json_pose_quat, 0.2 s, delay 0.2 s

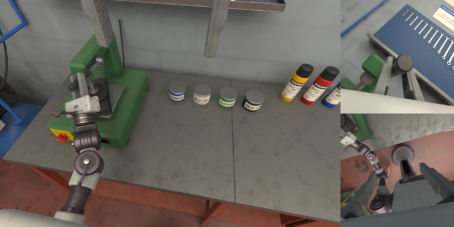R 302 59 1507, 0 0 -100, 0 -100 0, 104. L 544 404 1212, 77 34 54, 6 -89 46, 22. Camera 126 12 1606, 61 11 -78, 18 -98 0
{"right": {"position": [0.302, 0.059, 1.507], "rotation": [0.001, 1.000, 0.000, -0.001], "gripper": 0.104}, "left": {"position": [0.544, 0.404, 1.212], "rotation": [0.072, 0.420, 0.226, 0.876], "gripper": 0.022}}

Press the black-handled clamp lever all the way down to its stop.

{"right": {"position": [0.303, 0.061, 1.507]}, "left": {"position": [0.542, 0.404, 1.201], "rotation": [0.080, 0.431, 0.229, 0.869], "gripper": 0.037}}
